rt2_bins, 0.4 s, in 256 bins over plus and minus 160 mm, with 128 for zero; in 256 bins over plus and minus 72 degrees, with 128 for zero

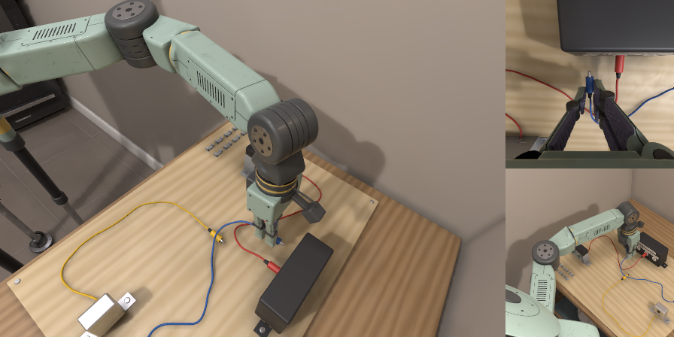R 823 -249 51, 6 -6 -100, -66 -75 1, 12. Base. Camera 733 -494 530, 11 64 -76, 99 -6 9

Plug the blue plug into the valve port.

0 135 121 127 128 128 128 255 128 128 128
